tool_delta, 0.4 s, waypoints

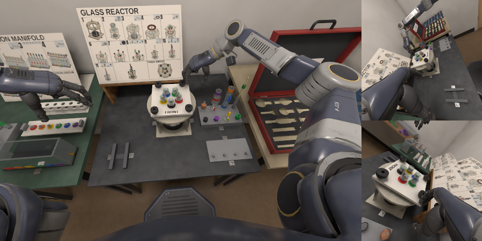R 65 443 492, -7 100 0, -100 -7 0, 54, tips 15 12 124, 23 79 125, 7 83 126, -10 40 66, -21 40 59. L -322 319 239, 0 100 0, -86 0 -51, 96, tips 15 11 123, 24 -105 124, 6 -105 125, -10 -40 66, -22 -39 59. Base. Camera 613, 0 84 54, 100 0 0

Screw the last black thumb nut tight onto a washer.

R535516501501500500499t499501500i501502500m500501500r500500500l500500500 L501500500500500500500t500500500i500500501m501499500r500500499l500500500
